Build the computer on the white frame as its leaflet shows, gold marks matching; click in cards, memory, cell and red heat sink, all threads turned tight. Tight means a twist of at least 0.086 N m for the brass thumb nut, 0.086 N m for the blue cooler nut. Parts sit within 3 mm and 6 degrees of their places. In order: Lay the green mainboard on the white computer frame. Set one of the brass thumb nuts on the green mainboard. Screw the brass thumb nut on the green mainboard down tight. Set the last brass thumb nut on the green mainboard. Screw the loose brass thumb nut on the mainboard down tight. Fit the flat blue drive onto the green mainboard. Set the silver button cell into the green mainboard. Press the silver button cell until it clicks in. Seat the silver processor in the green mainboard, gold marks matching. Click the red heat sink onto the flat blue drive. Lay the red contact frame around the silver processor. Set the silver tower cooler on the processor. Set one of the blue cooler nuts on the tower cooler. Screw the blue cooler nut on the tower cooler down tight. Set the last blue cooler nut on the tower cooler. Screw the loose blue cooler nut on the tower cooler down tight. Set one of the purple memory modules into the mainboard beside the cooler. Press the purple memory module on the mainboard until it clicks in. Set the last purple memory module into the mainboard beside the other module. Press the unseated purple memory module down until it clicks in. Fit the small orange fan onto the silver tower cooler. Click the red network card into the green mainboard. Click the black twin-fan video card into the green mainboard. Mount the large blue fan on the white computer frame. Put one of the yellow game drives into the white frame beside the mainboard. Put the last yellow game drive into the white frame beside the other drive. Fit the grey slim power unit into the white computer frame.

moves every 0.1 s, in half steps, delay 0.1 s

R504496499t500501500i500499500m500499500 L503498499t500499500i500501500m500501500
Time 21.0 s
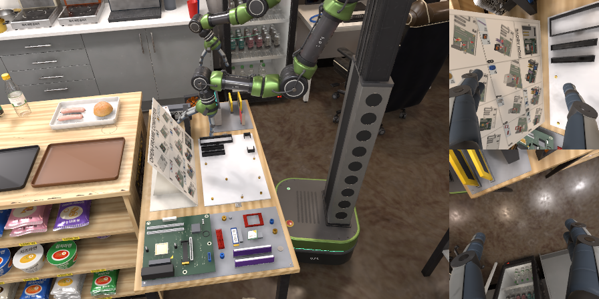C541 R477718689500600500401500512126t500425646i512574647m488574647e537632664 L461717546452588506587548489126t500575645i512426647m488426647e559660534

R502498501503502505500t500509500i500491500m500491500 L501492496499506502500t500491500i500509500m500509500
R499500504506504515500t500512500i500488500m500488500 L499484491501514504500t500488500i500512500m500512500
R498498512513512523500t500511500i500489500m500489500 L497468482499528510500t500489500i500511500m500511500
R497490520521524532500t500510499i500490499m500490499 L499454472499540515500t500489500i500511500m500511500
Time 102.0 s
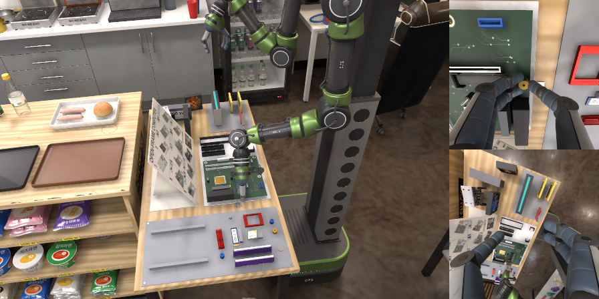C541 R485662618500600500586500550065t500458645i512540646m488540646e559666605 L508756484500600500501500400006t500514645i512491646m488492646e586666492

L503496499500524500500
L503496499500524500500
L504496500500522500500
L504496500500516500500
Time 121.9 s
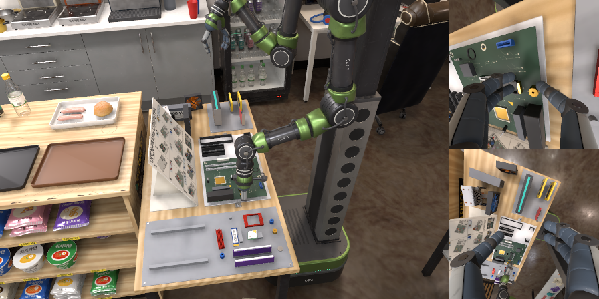C541 R485662617500600500586500550065t500458645i512540646m488540646e559666605 L511754487506593537487537408035t500529646i512477646m488477647e590665495

L473498509t500493499
L474498515t500492499
L477500519t500489498
L480502518t500487497
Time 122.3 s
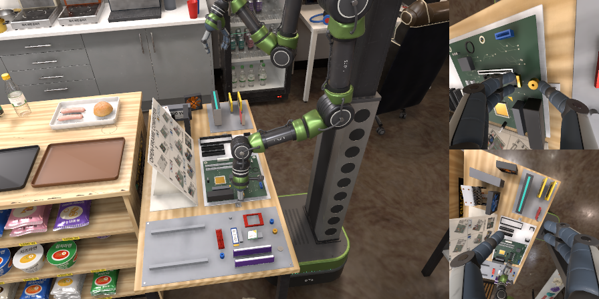C541 R485662617500600500586500550065t500458645i512540646m488540646e559666605 L507754487506593536487537408037t500531647i512477646m488477647e587666494

L477502507t500485497
L476502485t500484497
L496502472t500483496
L528500470t500484496
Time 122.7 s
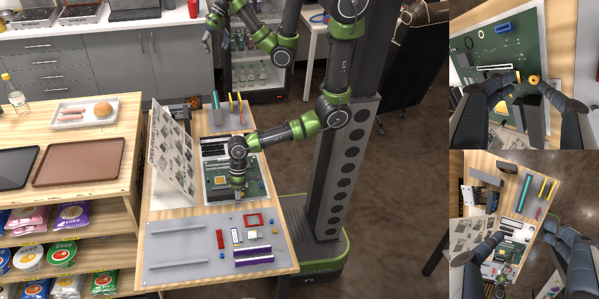C541 R485662617500600500586500550065t500458645i512540646m488540646e559666605 L505754487506593536488537408035t500528646i512477646m488477647e584666494

L549498485
L552498511t500499500
L535500526t500504501
L508500529t500505501
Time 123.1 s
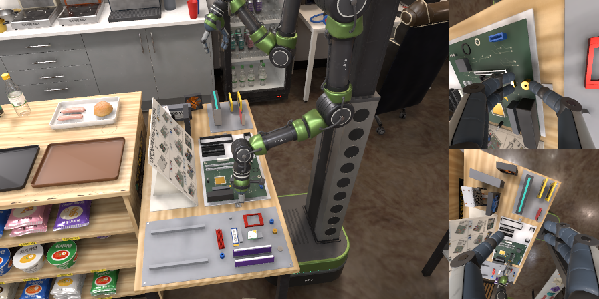C541 R484662618500600500586500550065t500458645i512540646m488540646e559666605 L510754484506593537487537408023t500516644i512477646m488477647e589665495

L488500519t500505501
L479500508t500504501
L475498503t500503501
L470498503t500502501
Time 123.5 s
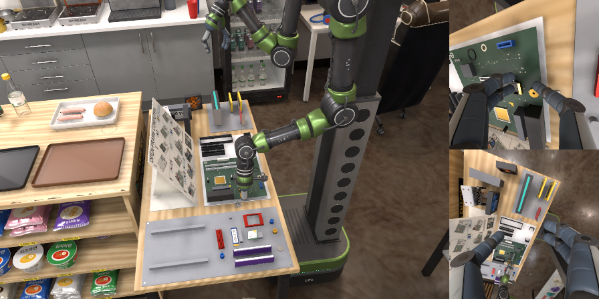C541 R485662618500600500586500550065t500458645i512540646m488540646e559666605 L512754487506593537487537408029t500523645i512477646m488477647e590665495

L470498507
L470500514
L474504519t500495500
L478502517t500491499
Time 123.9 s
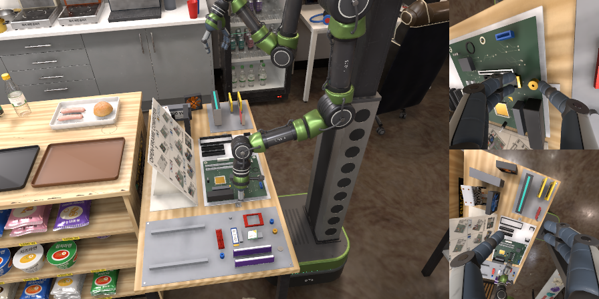C541 R485662617500600500586500550065t500458645i512540646m488540646e559666605 L508754487505593537487537408038t500531647i512477646m488477647e587666494

L476504504t500489499
L477504484t500487498
L481504474t500486498
L488502478t500488497
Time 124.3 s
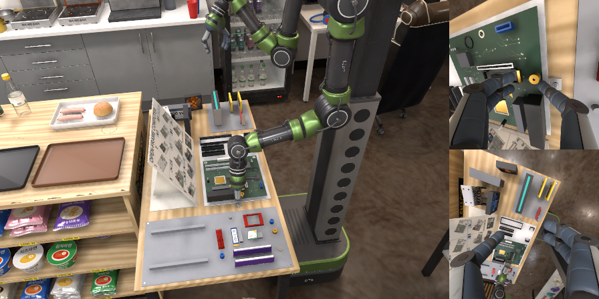C541 R485662617500600500586500550065t500458645i512540646m488540646e559666605 L505754487506593536488536408035t500529647i512477646m488477647e584666494

Lt500490498
Lt500492498
hold
Lt500495498
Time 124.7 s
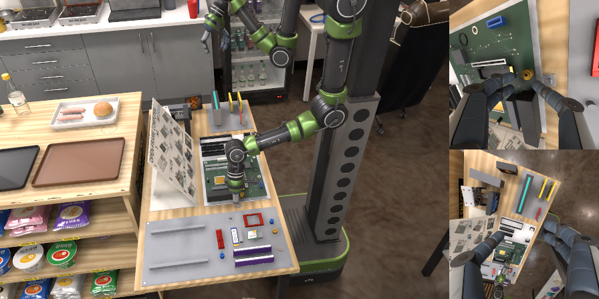C541 R485662618500600500586500550065t500458645i512540646m488540646e559666605 L504755484506593537487538408028t500522646i512477646m488477647e583666494

L504496500t500496498
L528496493
L553498490t500500499
L558500505t500505501
